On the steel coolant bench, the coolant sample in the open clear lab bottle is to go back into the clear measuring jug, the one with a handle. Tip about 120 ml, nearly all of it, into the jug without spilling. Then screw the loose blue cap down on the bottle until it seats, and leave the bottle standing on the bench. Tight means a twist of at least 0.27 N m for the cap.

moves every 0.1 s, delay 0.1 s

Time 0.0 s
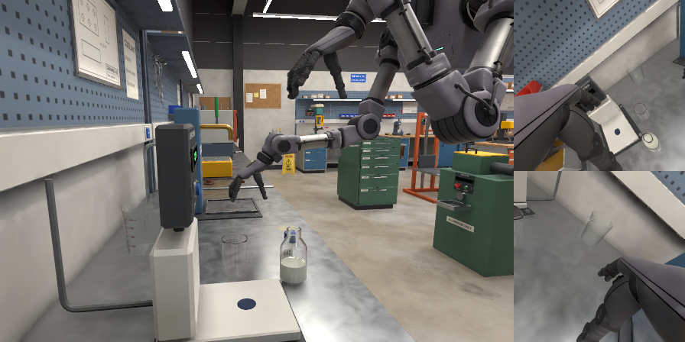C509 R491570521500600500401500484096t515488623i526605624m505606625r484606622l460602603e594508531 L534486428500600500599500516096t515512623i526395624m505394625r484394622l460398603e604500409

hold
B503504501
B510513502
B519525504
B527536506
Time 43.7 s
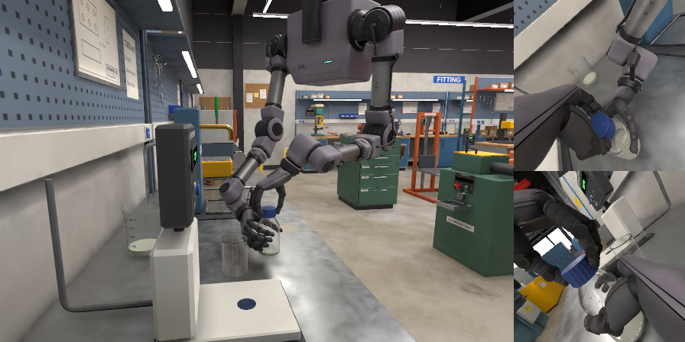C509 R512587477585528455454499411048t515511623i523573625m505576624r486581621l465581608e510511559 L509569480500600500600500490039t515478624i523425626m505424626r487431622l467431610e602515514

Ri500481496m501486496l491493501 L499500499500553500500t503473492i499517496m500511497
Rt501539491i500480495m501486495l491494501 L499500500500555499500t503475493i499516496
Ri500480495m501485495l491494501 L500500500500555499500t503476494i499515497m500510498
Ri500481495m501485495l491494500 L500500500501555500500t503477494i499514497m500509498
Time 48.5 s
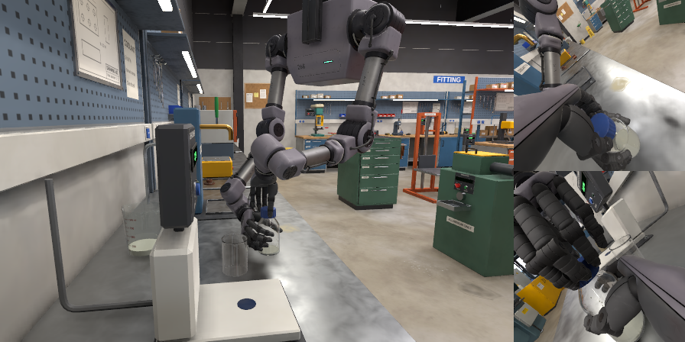C509 R512587477584528453452497412048t515511623i523573625m505576624r486581621l465581608e512512560 L508569480500600500507500400038t516479624i523426625m505425625r487433622l468432610e575513491

R500500500500500500500i500481496m501486496r500493499l491494501
Ri500481496m501486496r500493499l491494501
Ri500481496m501486496r500493499l491494500
Ri500481496m501486496r500493499l491494500
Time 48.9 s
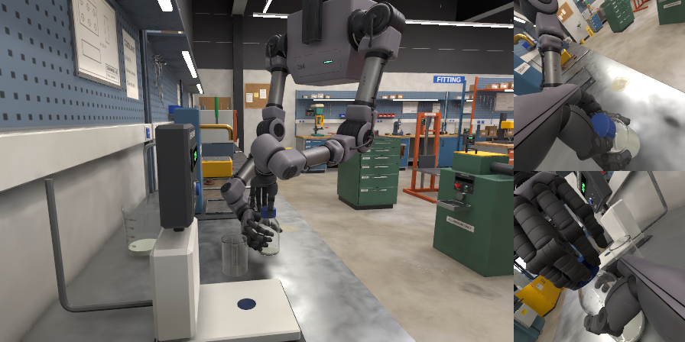C509 R512587477583528452451497413048t515511623i523573625m505576624r486581621l465582608e512512560 L508569480500600500507500400038t516479624i523426625m505425625r487433622l468432610e575513491

Rt500526496i500487498m501491498r500495500l496497501 Lt498477494i499514497m500508498
Rt500506500i500497500m500498500r500499500l499499501 Lt499495499i500503500m500502500
Rt500499500i500501500m500501500r500501500l500501500 Lt500501500i500499500m500499500
Lr500499500l500499500
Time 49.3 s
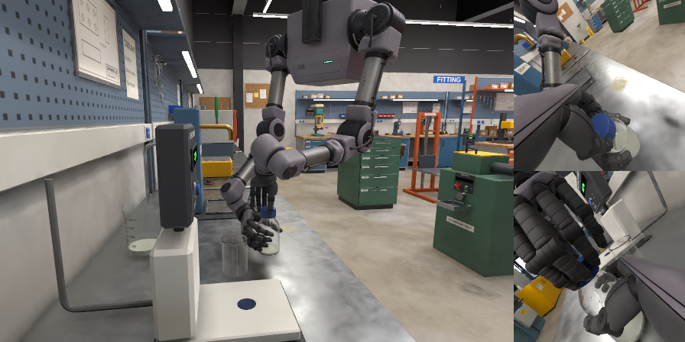C509 R512587477583528453451497413051t515510624i523574625m505577625r486581621l465582608e512512560 L508569480500600500507500400040t516480624i523425626m505424626r487433622l468432610e575513491

Rt500501500m500501500r500501500l500501500 Lt499500500i500499500m500499500r500498500l500498500
Rt500501500i500501500r500501500l500501500 Lt499500500m500499500
Rt500498500i500503500m500503500r500504500l499504500 Lt499503500i500497500m500496500r500496500l499496500
Rt500494500i501510500m500508500r499507500l499506500 Lt499508500i501493500m500493500r499491500l498491500
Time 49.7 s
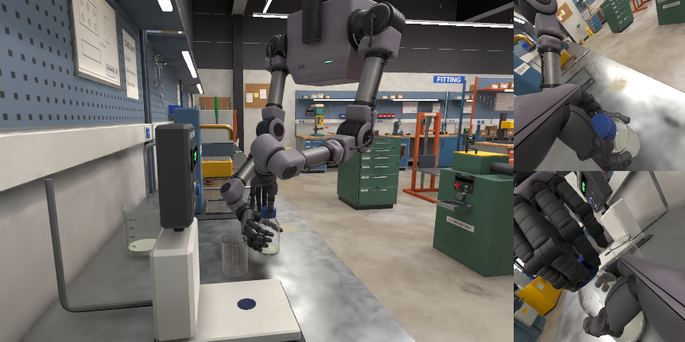C509 R512587477584528453452497412054t515508623i523576625m505578625r486583621l464583608e512512560 L508569480500600500506500400044t516482625i523424626m505423625r487431622l467430610e575513491

Rt500494501i501513500r500505501l499504501 Lm500495500r499489500l498489500
Rt500498501i501508500l500500501 Lt499504500i500498500m500498500
Rt500502500i500502500r500499501 Lt499500500i500502500m500501500
Rt500504500r500498500 Lt500498500m500502500
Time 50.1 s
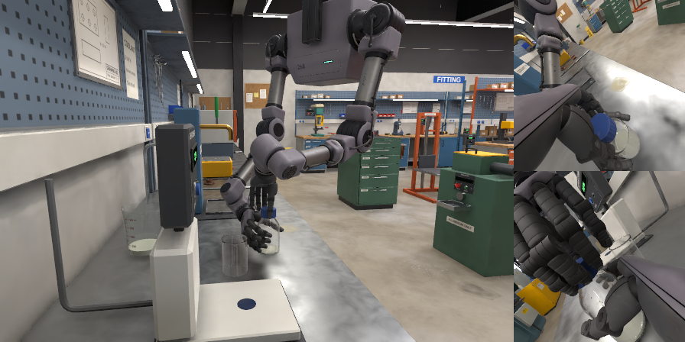C509 R512587477584528453452497412068t515503624i524588625m505586625r485589622l463588609e512512560 L508569480500600500506500400056t515489625i524418626m505417625r486420622l465419610e575513491

Rt500499500i500503500m500505500r500502500l499503500 L500498500t500502500i500498500m500499500r500496500l499497500
Rt500494500i501507500m500508500r499507500l499506499 L500493500t500506500i501493500m500495500r499493500l499493500
Rt500491500i501510500m500511500r499510500l498508498 L500487499t500510500i501490500m500491500r499490500
Rt500489500i501509500m500511500r499511500l498508497 L501481497500499500500t500510500i501490500m500490500r499490500l499495499
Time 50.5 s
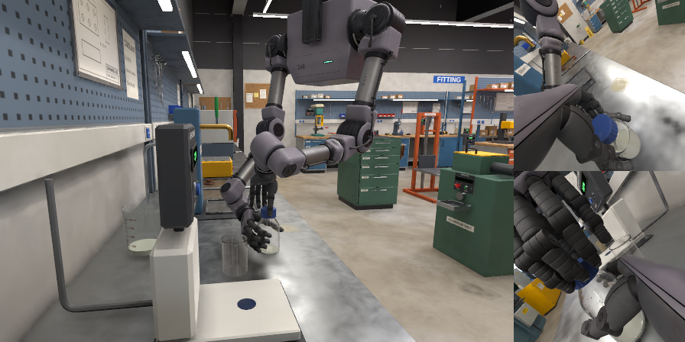C509 R512587477584528453452497412078t515500624i525594625m505594625r485594622l462593608e512512560 L508566480499600500506500400065t515493625i524413626m505413626r486413622l463412610e575513492

Rt500489499i501509500m500511500r499509500l498508496 L501477495500495500500l499495498
Rt500491499i501506500m500509500r499508500l498507496 L501477493500489500500r500497500
Ri501505499r499506500 L501478492500484500500
Ri500503499l499504498 L501482492501481500500
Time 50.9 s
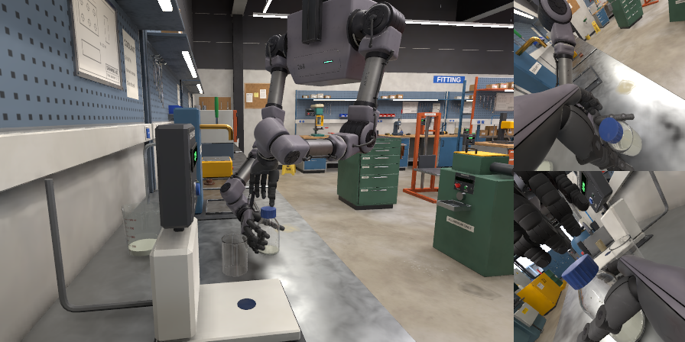C509 R512587477584528453452497412096t515489623i526603625m505605625r484604622l461599605e512512560 L509558477499600499517499401078t515500625i525407626m505407625r485406622l463411609e577514491

R499500501 L501485492501480500500
R494499504500499500500 L501486491500481500500
R488498508 L501486490500481500500
R480496511 L501486489500481500500
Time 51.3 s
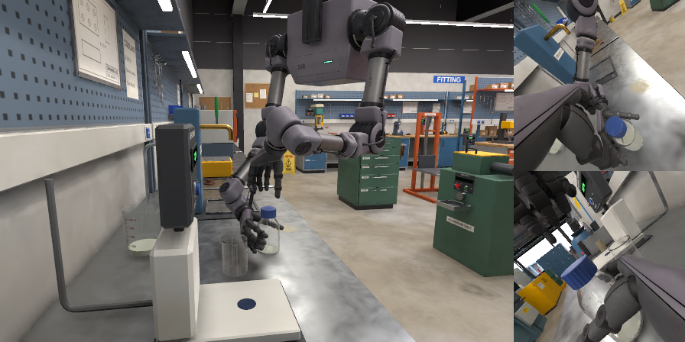C509 R509586478584528454453497412096t515488623i526605624m505606625r484607622l460602603e510512561 L509550473500600499547500412078t515500625i525407626m505407625r485406622l463411609e585515488

R475495515 L502485488500482500500
R467491519 L502485486500484500500
R463488521 L501486486500488500500
R462485522 L501488487500492500500
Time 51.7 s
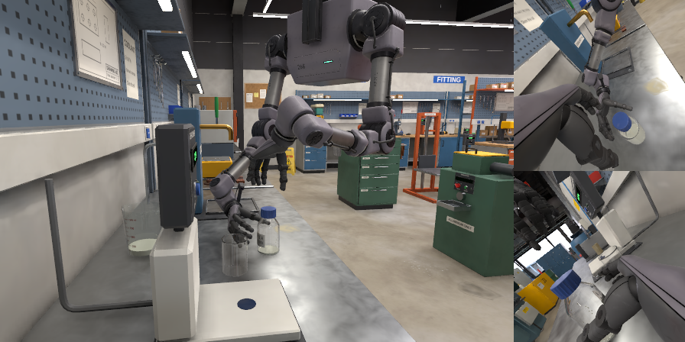C509 R498583484584528454453497412096t515488623i526605624m505606625r484607622l460602603e507512565 L510545468500600499565500424078t515500625i525407626m505407625r485406622l463411609e589515486

R466484521 L501491491
R473485517 L501496494500499500500
R482489511500500499500
R491494505 L500500500
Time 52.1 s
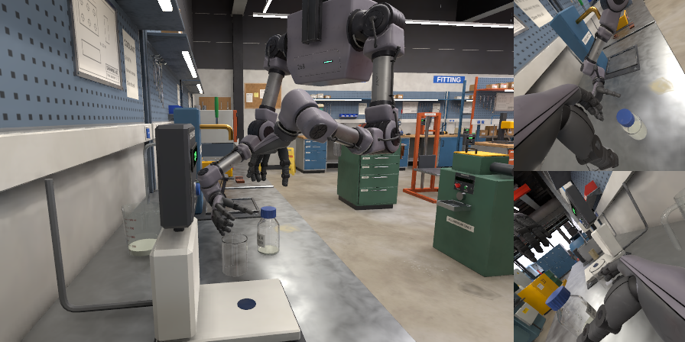C509 R484577492584528454453498412096t515488623i526605624m505606625r484607622l460602603e502513573 L511542465500600500569500427078t515500625i525407626m505407625r485406622l463411609e591514481

hold
hold
hold
hold
